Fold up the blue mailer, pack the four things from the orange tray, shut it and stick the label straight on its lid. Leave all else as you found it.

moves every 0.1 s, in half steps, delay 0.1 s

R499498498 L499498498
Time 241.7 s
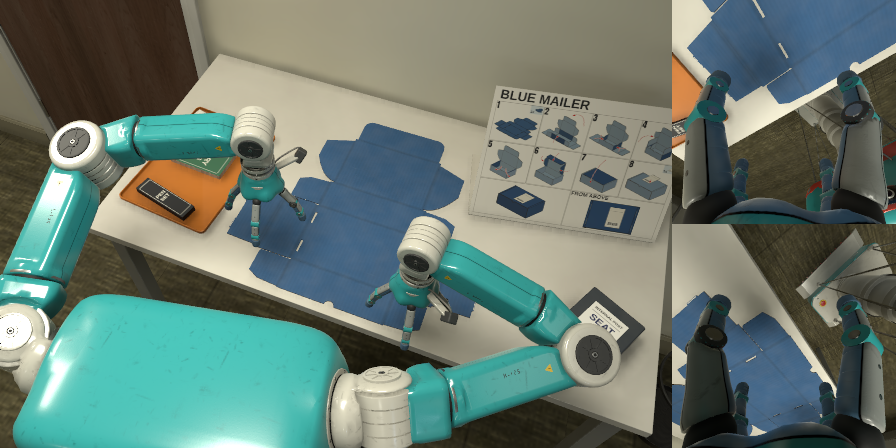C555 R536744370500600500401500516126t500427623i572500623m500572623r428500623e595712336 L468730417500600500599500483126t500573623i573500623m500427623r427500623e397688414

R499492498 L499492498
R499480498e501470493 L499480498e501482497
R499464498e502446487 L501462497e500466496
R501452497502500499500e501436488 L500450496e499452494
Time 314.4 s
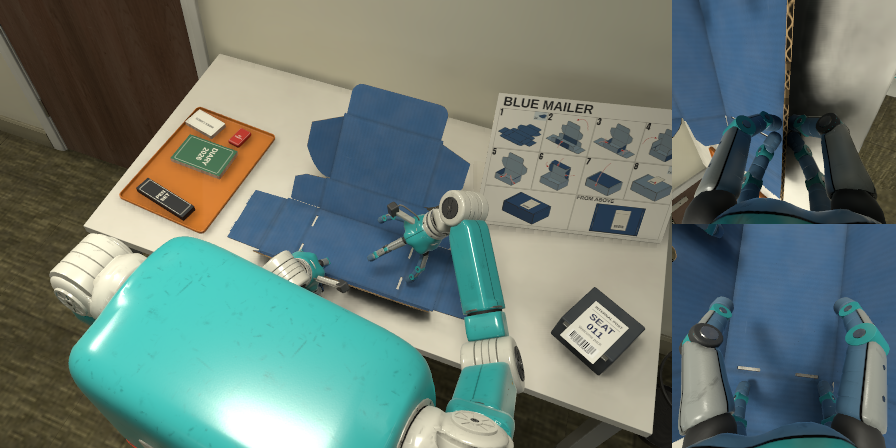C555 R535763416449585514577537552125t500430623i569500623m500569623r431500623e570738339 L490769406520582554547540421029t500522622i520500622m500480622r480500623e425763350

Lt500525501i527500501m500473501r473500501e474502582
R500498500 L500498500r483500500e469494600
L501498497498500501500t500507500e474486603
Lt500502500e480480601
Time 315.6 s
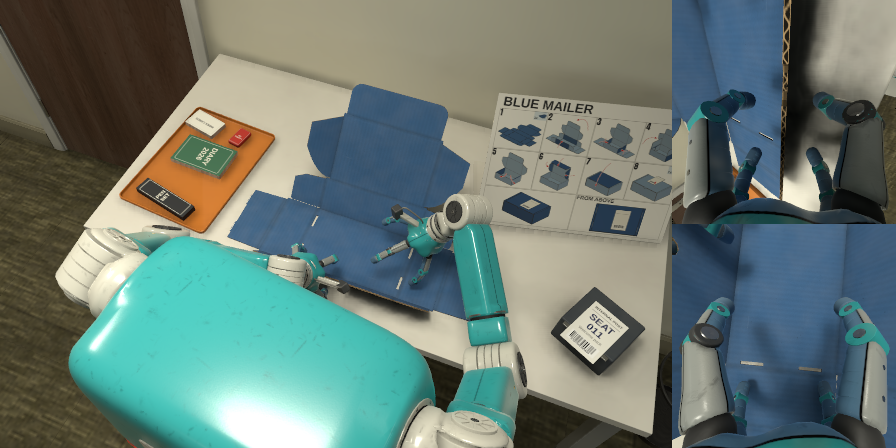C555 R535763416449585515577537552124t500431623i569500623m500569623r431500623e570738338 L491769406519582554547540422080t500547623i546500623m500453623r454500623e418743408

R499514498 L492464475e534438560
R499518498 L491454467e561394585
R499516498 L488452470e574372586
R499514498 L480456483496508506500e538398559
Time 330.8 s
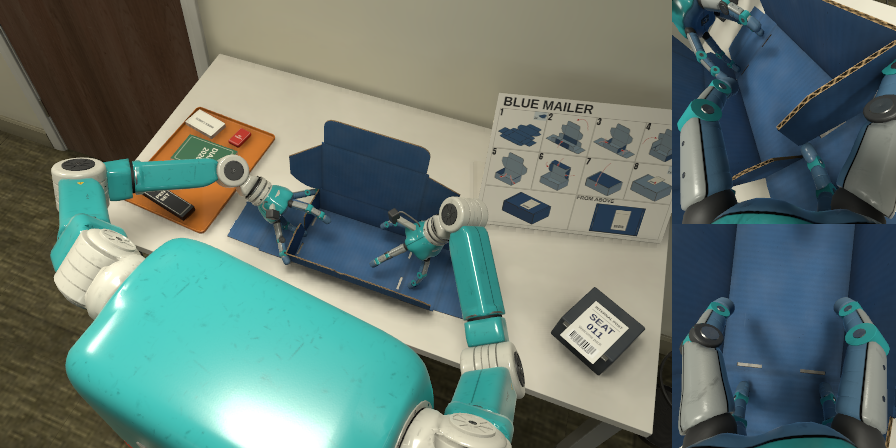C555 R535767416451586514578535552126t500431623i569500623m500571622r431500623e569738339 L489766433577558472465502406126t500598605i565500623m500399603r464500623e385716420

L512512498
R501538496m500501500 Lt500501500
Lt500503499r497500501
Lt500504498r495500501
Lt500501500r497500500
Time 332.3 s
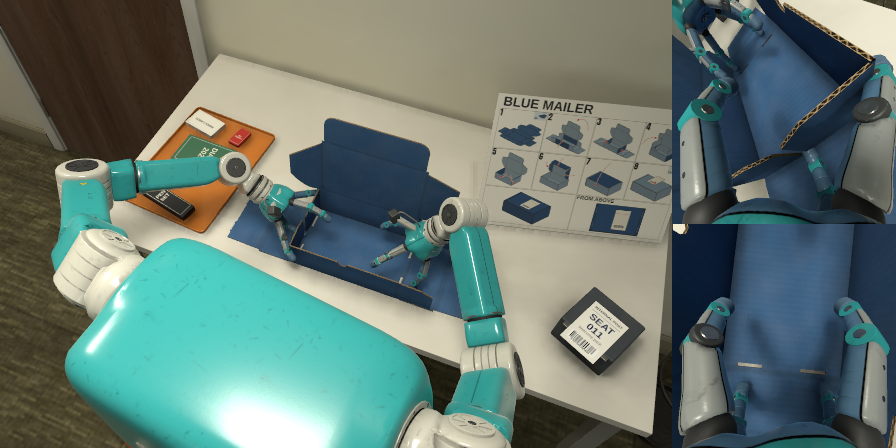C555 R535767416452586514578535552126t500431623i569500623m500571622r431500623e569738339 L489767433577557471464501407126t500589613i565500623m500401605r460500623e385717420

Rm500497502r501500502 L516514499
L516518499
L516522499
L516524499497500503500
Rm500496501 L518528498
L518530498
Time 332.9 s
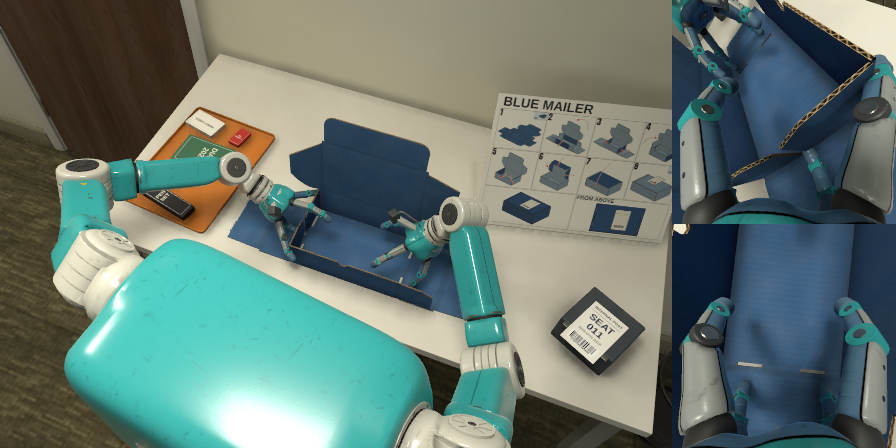C555 R535766416451586514577535553126t500431623i569500623m500571623r431500624e569738339 L489767433576558471464500407126t500590613i565500623m500400605r461500623e386717421

R499540496r500500499 L518532498
L518534498
Rm500495502 L518534498r498500500
Lr497500501
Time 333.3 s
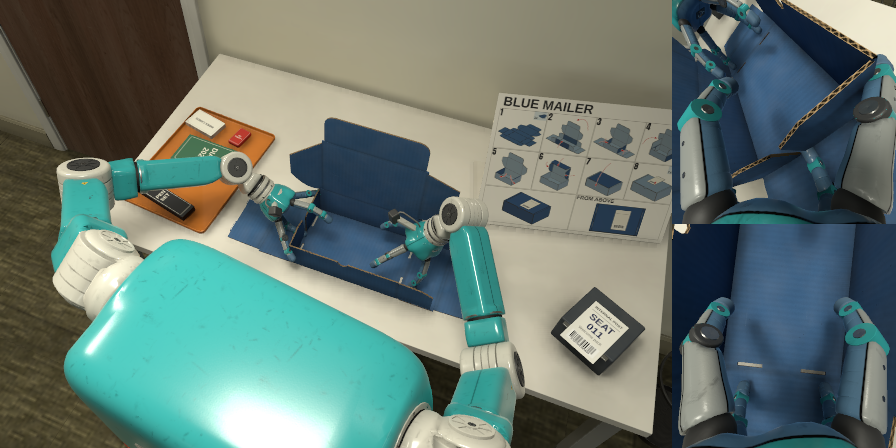C555 R535767416451586514577535553126t500431623i569500623m500571622r431500623e569738339 L489768433575559471464500407126t500590613i565500623m500401605r464500622e386716421

Rm500494502r500500501 Lr495500502
Lm500504504r490500502
Rm500493503 Lm500504504r485500501
Lm500505504r481500500
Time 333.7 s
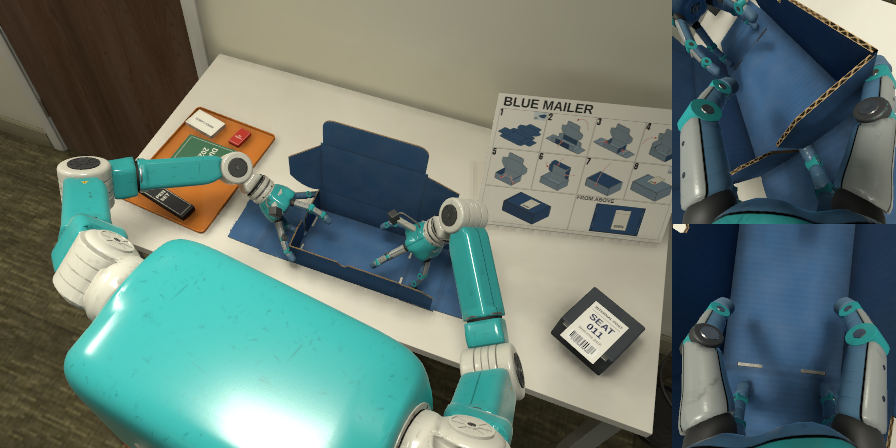C555 R535767416452586514577535553126t500431623i569500623m500571622r431500623e569738339 L488768433574560471464500407126t500589614i565500623m500403608r467500623e386716421

Rt500501500i498500500m500492503r502500501
R501516497500500513500t500509500i490500500m500487501r510500501
R503482495500500515500t500512500i487500500r513500500
R504450492502498514500i488500500m500486501r512500500
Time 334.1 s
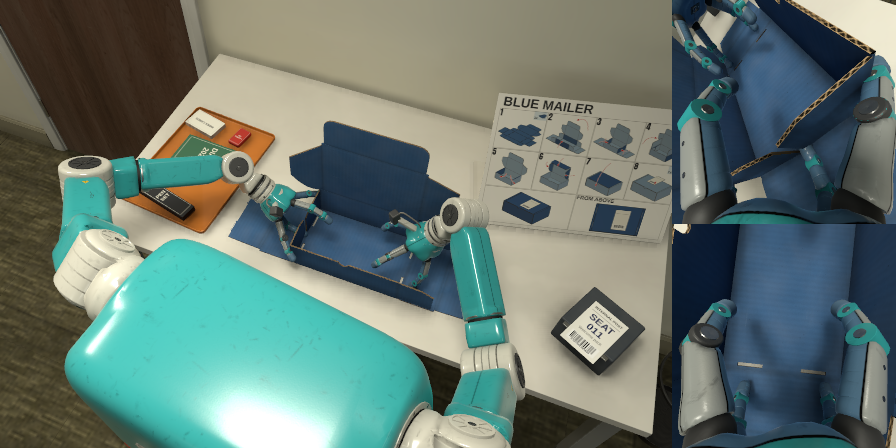C555 R536764415448584514576538553107t500440623i559500623m500561624r441500623e570738338 L491769434575560471464500407126t500586616i565500623m500404608r469500623e387716422

R510428491506492506500t500507500i488500500m500489500r511500500
R513442483508486499500t500505500i489500500m500489500r511500500
R520466479509482495500t500504500i495500500m500489500r505500500
R522488476510478493500t500505500i495500500m500496500r504500500e529496484
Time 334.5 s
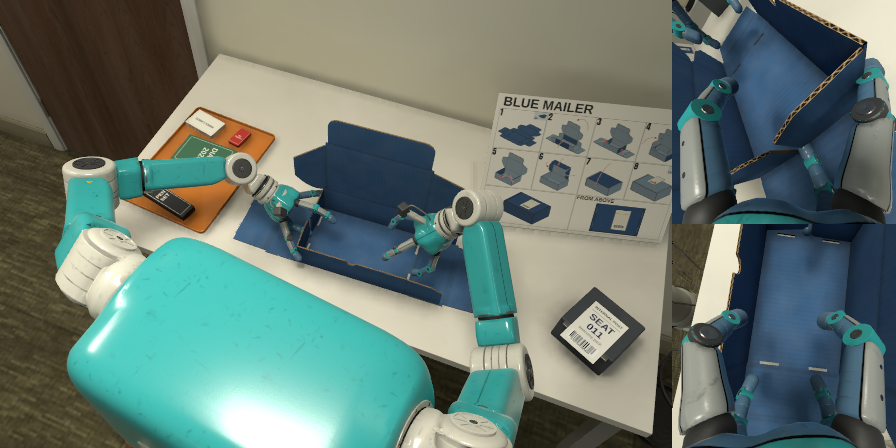C555 R539754410448585513570533563089t500447623i549500623m500549623r450500623e574737337 L491768434575559471464500407126t500586616i565500623m500404608r469500623e387717421

R523500474511476490500t500507500m500496500r503500500e539492479
R524506471511476488500t500501500i490500499m500492499r510500499e540492474
R524508471511476488500t500514499i474500495m500474495r528500495
R522508472511474488500t500502500i501500500m500500499r499500500
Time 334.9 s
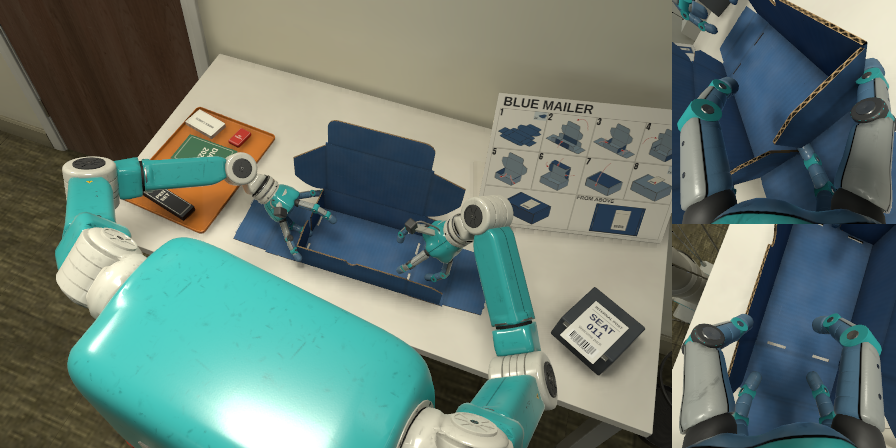C555 R544755404454588512560521578066t500456623i534500621m500535622r466500622e582735332 L491768434575559471464500407126t500586616i565500623m500404608r469500623e387717421

R522508472511474488500m500506501r493500501
R522508470511474488500t500496500m500513502
R522508470511476488500
R524508471511476488500
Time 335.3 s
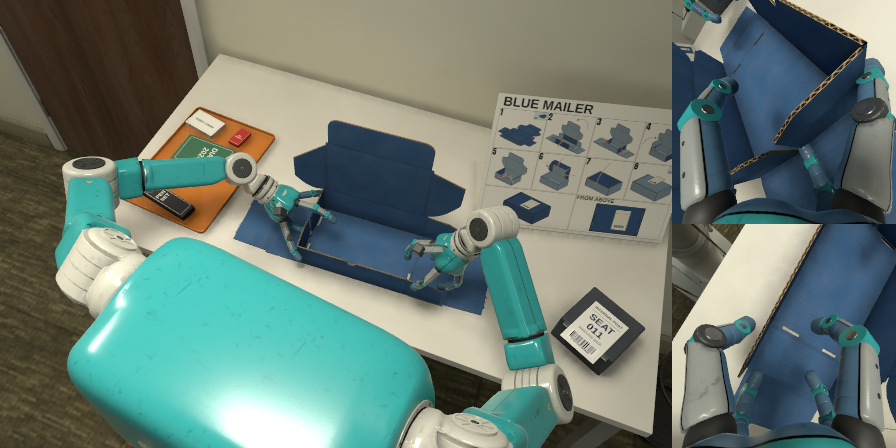C555 R548757398459590512547510588079t500453623i546500623m500546623r454500623e586736326 L491768434575559471464500407126t500586616i565500623m500404608r469500623e388717421

R524508471513476487500
R517526480508482491500
R506550494503492495500
R503566503
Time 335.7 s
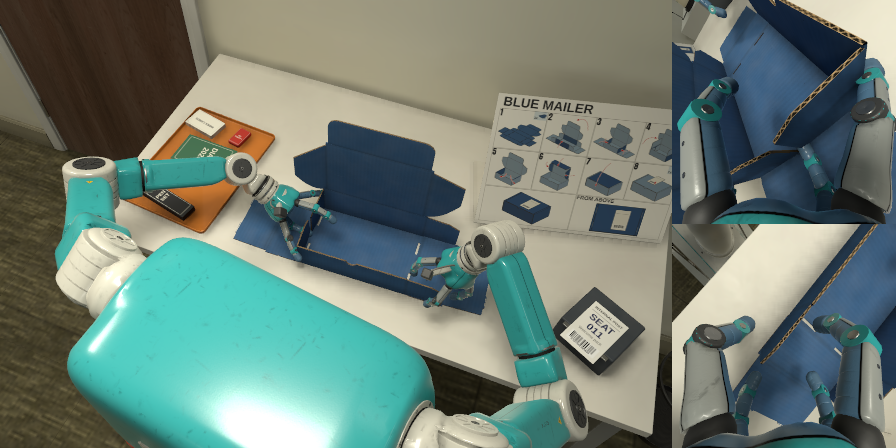C555 R552763394464592513536501593079t500453623i547500623m500546623r454500623e589737321 L491768434575559471464500407126t500586616i565500623m500404608r469500623e388717421

R501568508
R505548528
R510526556
R504516577r490500503
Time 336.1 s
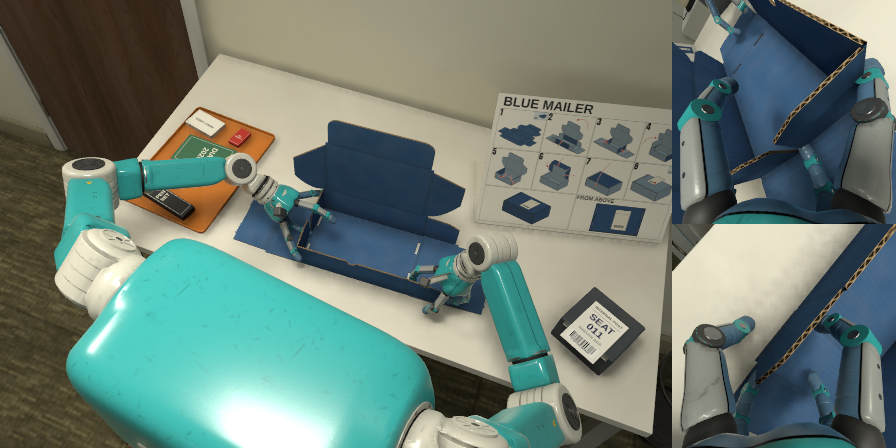C555 R554770401466593512537501593079t500453623i547500623m500546623r459500620e587737324 L490769434576559472465501406126t500584617i565500623m500402606r469500623e388717421

R488512586r490500504 Lr491500500
R466512582r492500504 Lr485500500
R444514573r498500505 Lr484500500
R427518555505496509500r508500505 Lr482500502
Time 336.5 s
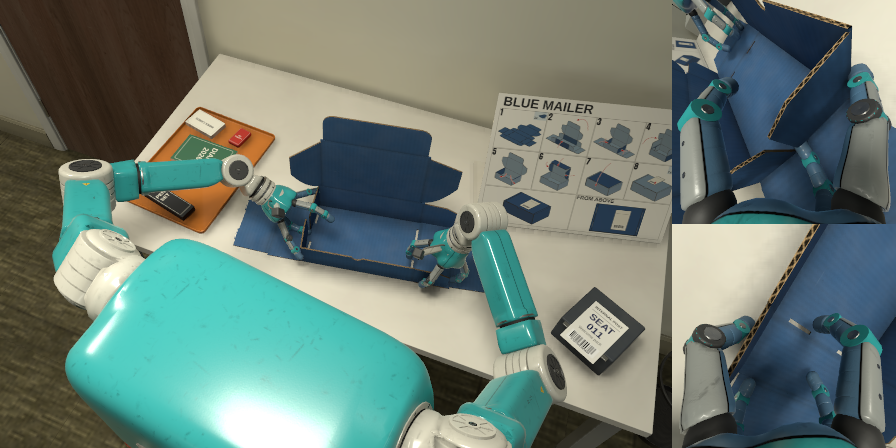C555 R548769414468594512537501593082t500451623i547500623m500546623r442500620e580731338 L490769434577558474467501406126t500580620i565500623m500400604r475500621e386717421

R417516529t500504500i498500500m500498500r507500504 Lr481500503
R409514512t500515500i489500499m500489499r521500503 Lr481500502
R413512497t500517500i486500499m500486498r528500502
R446512488t500511500i492500499m500492499r522500502
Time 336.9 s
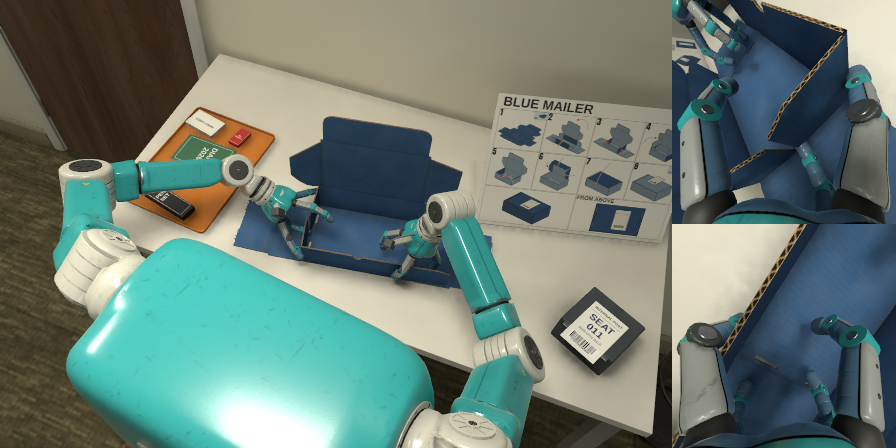C555 R533768415467594512535500594071t500454623i539500622m500539623r447500622e573733341 L490769434577558474467501406126t500579620i565500623m500400604r474500622e386717421

R475508493t500508500i495500500m500495500r514500501 Lr485500500
Rt500507500i496500500m500496500r512500500 Lr484500501
Rt500508499i495500499m500495499r515500499 Lr482500502
Rt500509499i494500499m500494499r517500499 Lr481500503
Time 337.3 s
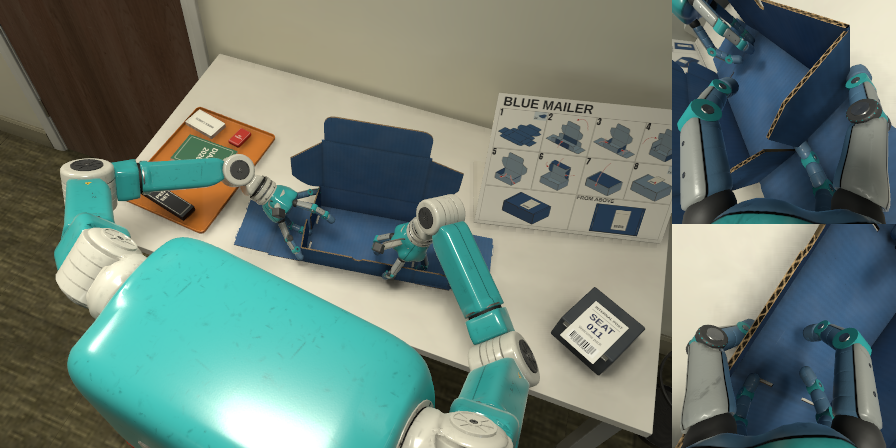C555 R532769414466593513535500594061t500458623i533500622m500533622r450500623e573734340 L490769434576559473466501406126t500580620i565500623m500400604r475500621e386717421

Rt500508499i497500499m500497499r515500499
Rt500505500i502500501m500502501r512500500 Lr481500502
Rt500504500i505500501m500506501r509500500
Rt500503499i507500501m500507501r508500500
Rt500502500i506500501m500506501r507500501
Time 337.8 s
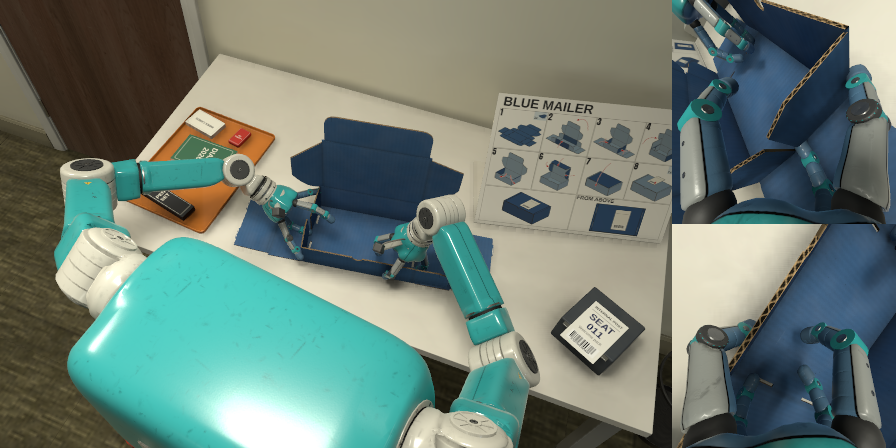C555 R531769414466593513534500594062t500458623i533500622m500533622r449500622e573734340 L490769434576559473466501406126t500580620i565500623m500400604r474500622e386717421

Ri505500501m500505501r506500501
Rt500501501r506500501
Rt500501500i503500500m500503500r505500501
hold
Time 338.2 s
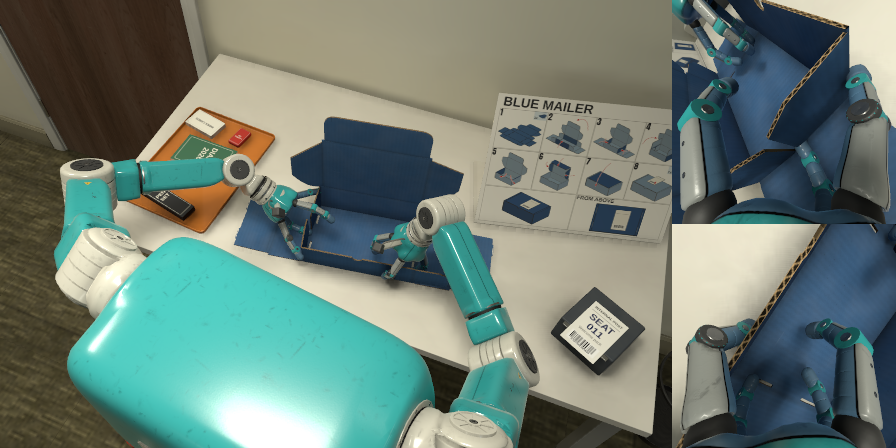C555 R531769414465593513535500594069t500456623i539500623m500539623r448500622e573734340 L490769434576559473466501406126t500580620i565500623m500400604r474500622e387717421

R515510508
R550516520i501500500m500501500
R582518520i501500500m500501500r503500501
R601516505 Lr486500501
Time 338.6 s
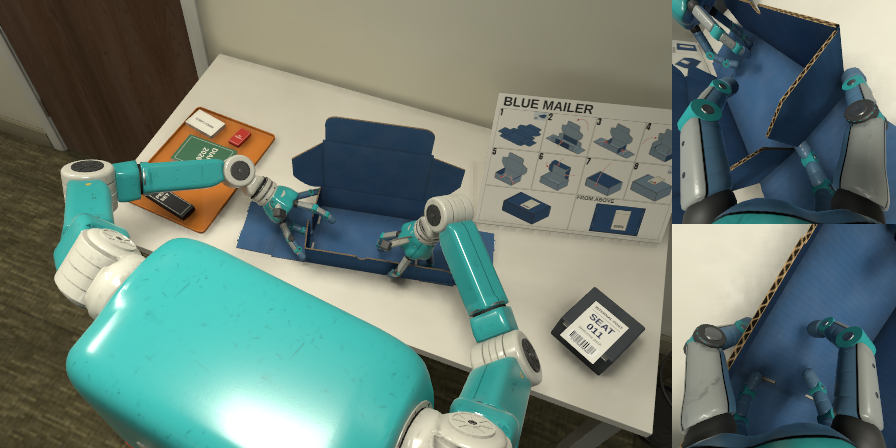C555 R542770417464593513535500594071t500455623i540500623m500540623r463500622e575732341 L491769434577557473466501406126t500570624i565500623m500400604r475500622e387718421

R605514487
R601514476
R593516464t500501500 Lr483500502
R584518448t500497500i505500500m500505500r486500502 Lr481500503
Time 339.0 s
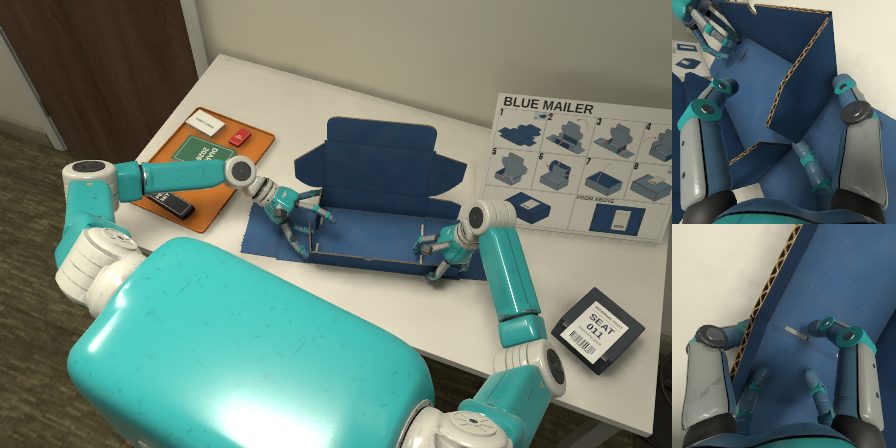C555 R559771413464592514536500593069t500458623i541500623m500540623r470500620e585731334 L491770434577557473466501406126t500569624i565500623m500400604r478500620e387718420

R561518453r484500503
R531516473t500496500i505500500m500506500r478500504
Ri503500500r472500504
Rm500502500r467500504
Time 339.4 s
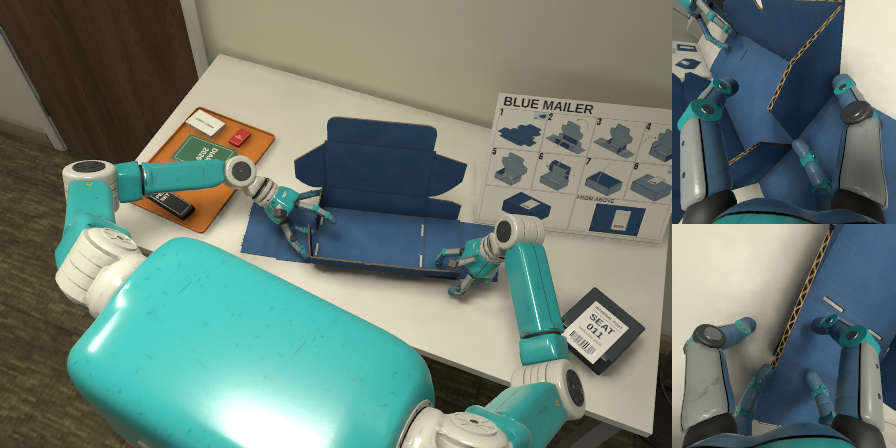C555 R567772408464592514535500594079t500454623i546500623m500546623r474500619e589732328 L491770434577557473466501406126t500569625i565500623m500400604r478500620e387718420

Rr463500503
Rr459500502
R508512491r455500501 L499518492 B500500501
R509514489r452500499 L501518491497506503500 B501500503
R510516486496504501500r455500497 L503518489 B502500507
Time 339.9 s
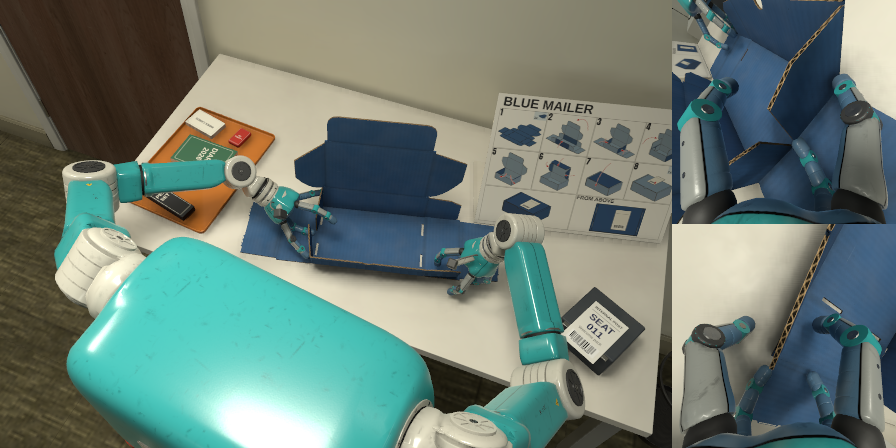C555 R567771407464592514535499594079t500453623i546500623m500546623r464500621e589732328 L491770434577558472466501406126t500569625i565500623m500400605r478500620e388718421

R508518485r457500495 L505518488497508503500 B502500513
R509518482499504503500r457500495 L504518486 B503500517
R511520480499504502500 L504516484496508501500 B504501519
R514522477499506502500r461500495 L509516487496508501500r483500503 B505501520
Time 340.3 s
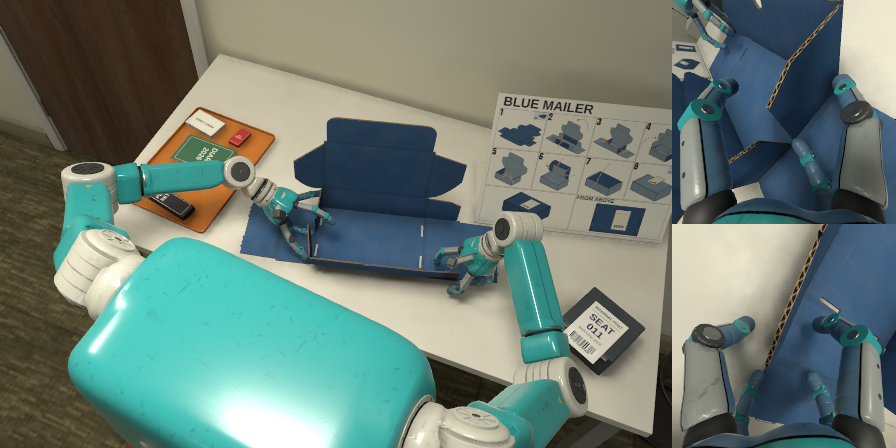C555 R565770408465593513534500594079t500453623i546500623m500546623r455500621e591733331 L489770433577557473466501406126t500569625i565500623m500401605r478500620e386719419

R518524474499506504500 L516516489497508503500r481500504 B505501521
R521526470500506506500r468500496 L520516489497508503500 B506501523
R522526466501506506500r471500497 L522516488497510503500r481500504 B506501524
R523526466501506506500r473500498 L522516489498510502500m500507505e527506510 B505501524
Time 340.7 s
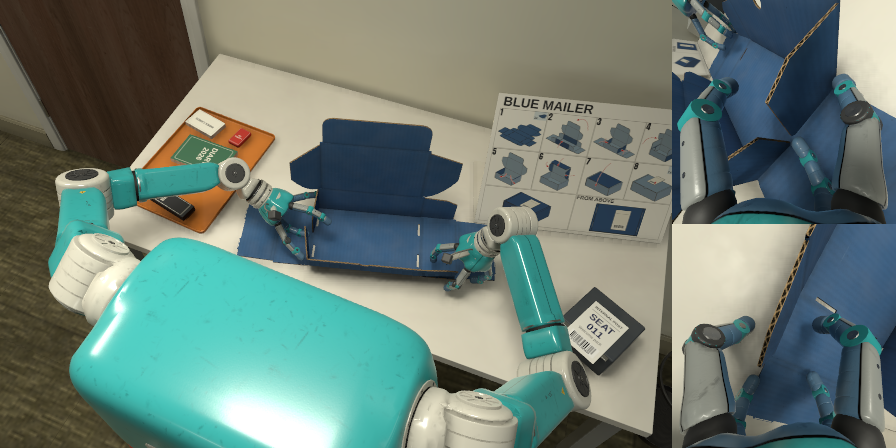C555 R564770410466593512533500594079t500453623i546500623m500546623r448500620e594735334 L488770433578557473468500405126t500569625i565500623m500403607r479500621e385720416

R526526466501506506500r476500499 L526516488498510502500m500506505 B505501522
R526526465502506508500r478500500 L526516489498510502500 B506502521
R525526467501506508500r480500500 L527516489498510502500 B505502520
R524526470501506508500r481500501 L525516492498510502500 B504502518
